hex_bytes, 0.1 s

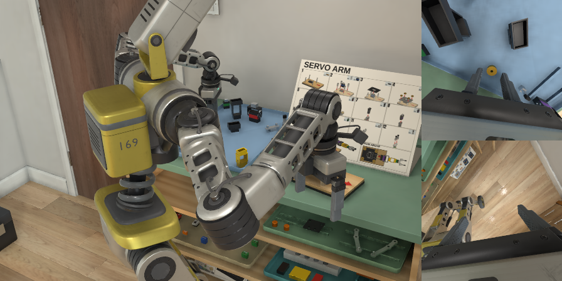R 182 627 912, 0 100 0, 44 0 -90, 110. L -39 832 1784, 0 100 0, -26 0 -97, 41. Base. Camera 876, -3 46 89, 100 6 0

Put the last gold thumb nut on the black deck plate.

80080080080080080000080B7FC8587FE7FB7DFA0E800800800
